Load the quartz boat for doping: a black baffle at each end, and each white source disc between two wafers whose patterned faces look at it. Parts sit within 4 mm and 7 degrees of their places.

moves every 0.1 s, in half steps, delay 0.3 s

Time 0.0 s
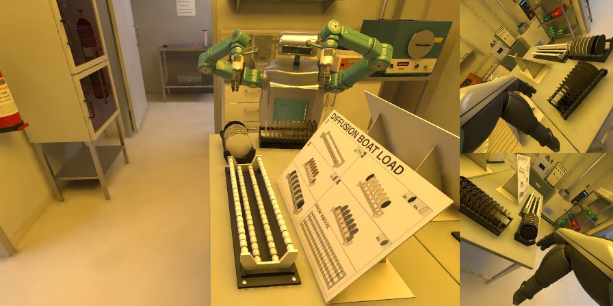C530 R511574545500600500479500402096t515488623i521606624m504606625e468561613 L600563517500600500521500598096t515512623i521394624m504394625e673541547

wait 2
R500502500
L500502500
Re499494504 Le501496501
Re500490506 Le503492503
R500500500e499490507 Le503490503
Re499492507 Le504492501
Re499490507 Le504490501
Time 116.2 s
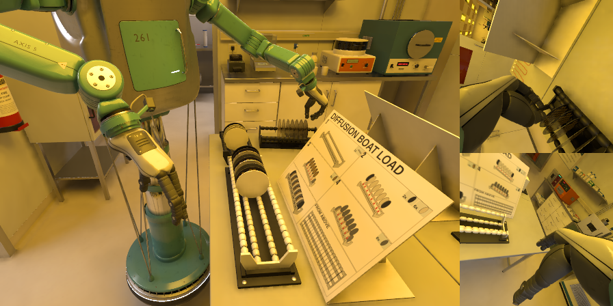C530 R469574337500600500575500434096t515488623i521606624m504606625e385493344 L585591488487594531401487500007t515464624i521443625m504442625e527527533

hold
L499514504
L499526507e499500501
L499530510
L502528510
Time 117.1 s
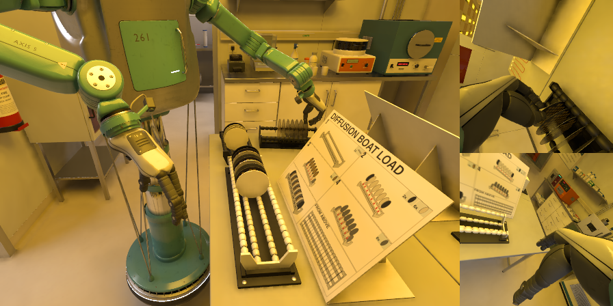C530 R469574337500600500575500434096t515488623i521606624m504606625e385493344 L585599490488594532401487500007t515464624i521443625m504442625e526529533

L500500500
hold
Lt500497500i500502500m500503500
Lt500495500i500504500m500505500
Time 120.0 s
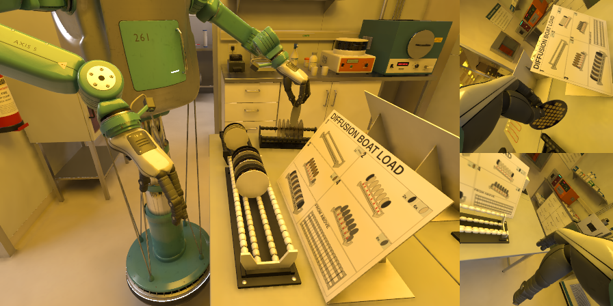C530 R469574337500600500575500434096t515488623i521606624m504606625e385493344 L555564447518598509423508564000t515458624i521447625m504447625e527527531

L442498410493536507500
L444500412496536507500
L442498410496538507500
L442498410496538507500
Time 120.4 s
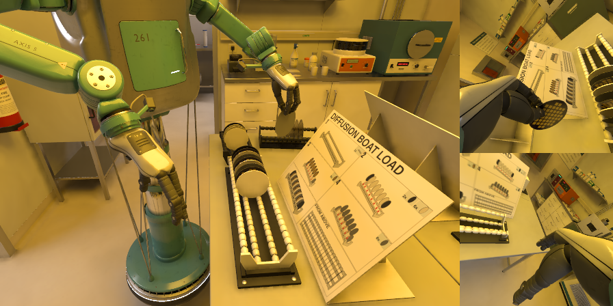C530 R469574337500600500575500434096t515488623i521606624m504606625e385493344 L542564427515599500444508582000t515458624i521447625m504447625e528531519

L444500409494538509500
L447504409496538510500
L447518411497536509500
L451538418499532507500
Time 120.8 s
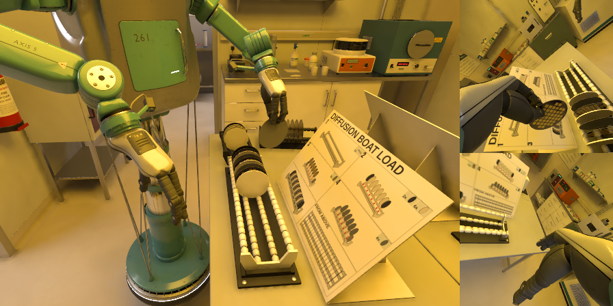C530 R469574337500600500575500434096t515488623i521606624m504606625e385493344 L529564406508599494469508595000t515458624i521447625m504447625e527532503

L467570445499522504500e478510459
L486592475497510503500
L496592496
L500576503
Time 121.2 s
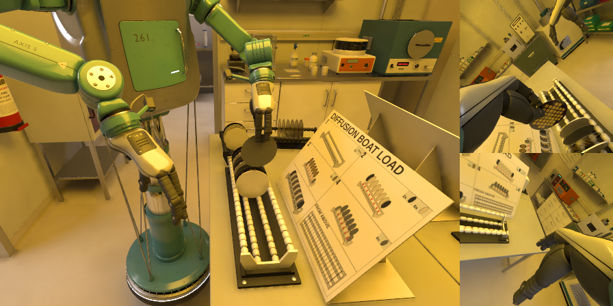C530 R469574336500600500575500434096t515488623i521606624m504606625e385493344 L519572389501600492491508599000t515458624i521447625m504447625e523533489

L500554503
L501532501
L501514501
hold
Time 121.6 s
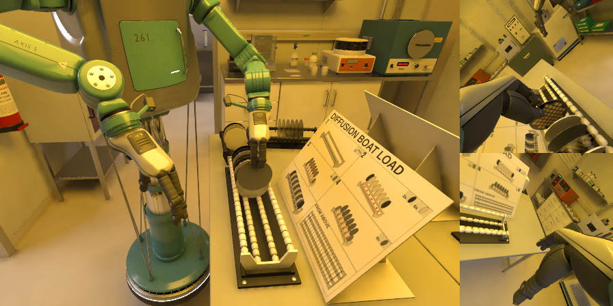C530 R469574337500600500575500434096t515488623i521606624m504606625e385493344 L518588389500600491492509599000t515458624i521447625m504447625e519538489

hold
L500500500
hold
Lt500492497
L500502500
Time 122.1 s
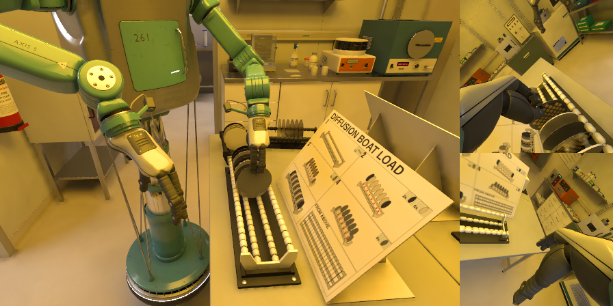C530 R469574337500600500575500434096t515488623i521606624m504606625e385493344 L519590389501600491492509599000t515458624i521447625m504447625e518538489

L500510500503502500500
L500518500
L500522500503502500500
L499522501503502500500
L500518500511500500500
L500516497521500501500
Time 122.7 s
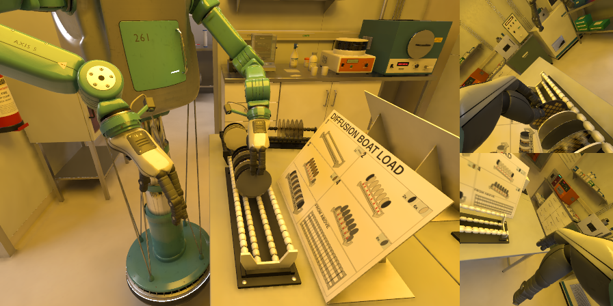C530 R469574337500600500575500434096t515488623i521606624m504606625e385493344 L519593389500600493493507599000t515459624i521447625m504447625e518538488

L501510493527500501500
L500508494527500501500
L500504497517500500500
L500500500506500500500
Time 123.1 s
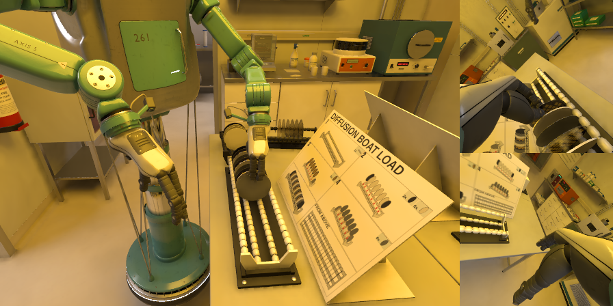C530 R469574337500600500575500434096t515488623i521606624m504606625e385493344 L519597389500600504494496600000t515459624i521447625m504447625e517536481

hold
hold
Lt500493498i499504498m500503499
Lt500498499i500501499m500501499
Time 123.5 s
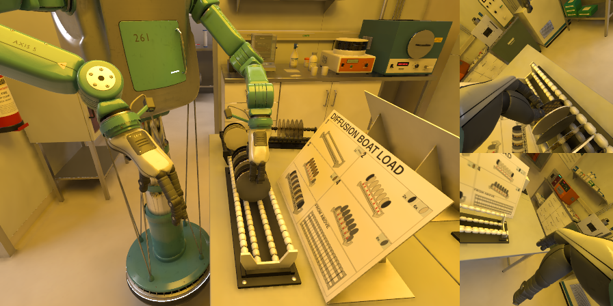C530 R469574337500600500575500434096t515488623i521606624m504606625e385493344 L518598389499599514494486599000t515459624i521448625m504447625e516534477

Lt500501500i500499500m500499500
Lt500501500i500499500m500498500
Lt500502500i500498500m500498500
Lt500502500i500497500m500497500
Lt500503500
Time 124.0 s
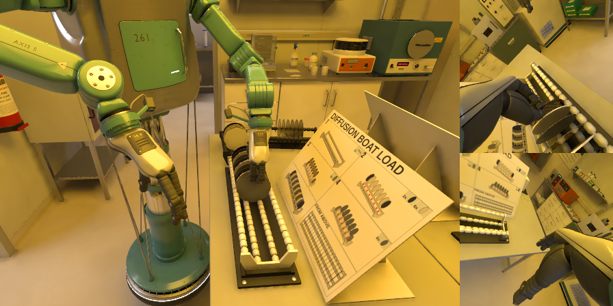C530 R469574337500600500575500434096t515488623i521606624m504606625e385493344 L519598389499599514494486599000t515461624i521446625m504446625e516534477

hold
Lt500503500
L501500499t500504500
L500500497
L500500497t500504501
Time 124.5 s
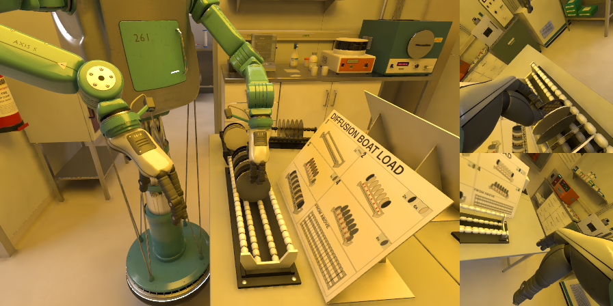C530 R469574336500600500575500434096t515488623i521606624m504606625e385493344 L519597389499599514494486599003t515461624i521443625m504443625e516534477

hold
L501494499
L500488500
L500472500t500501500
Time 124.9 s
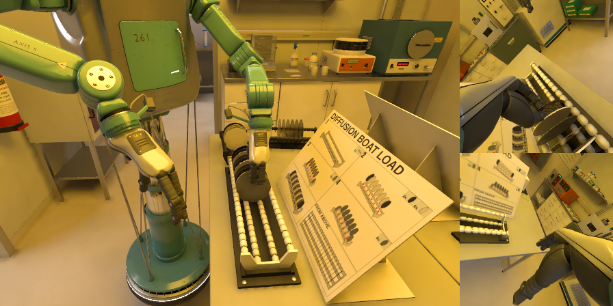C530 R469574336500600500575500434096t515488623i521606624m504606625e385493344 L519597388499599514494486599005t515464624i521443625m504443625e516534476

L500456500t500499500m500499500
L500440500i500499500
L500430500
L501440499
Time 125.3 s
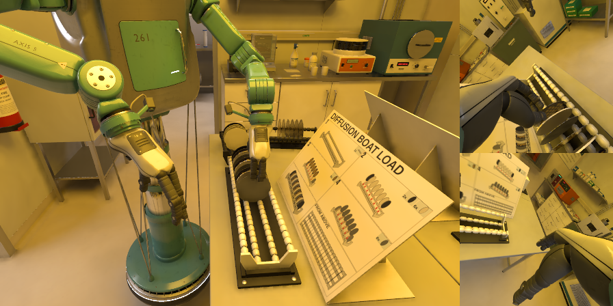C530 R469574337500600500575500434096t515488623i521606624m504606625e385493344 L519592388499599514494486599007t515465624i521443625m504443625e517533477

L500462500
L500480500
L500492500
hold
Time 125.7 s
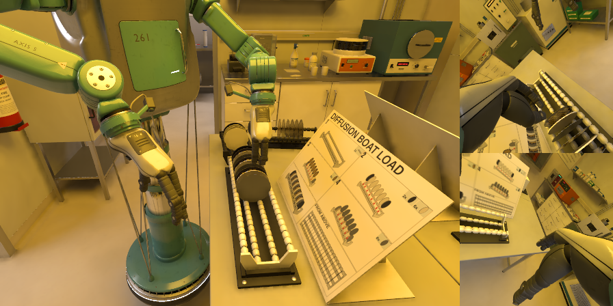C530 R469574337500600500575500434096t515488623i521606624m504606625e385493344 L519580388499599514494486599006t515464624i521442625m504442625e521529477

hold
B503497497
B513490487
B525480475
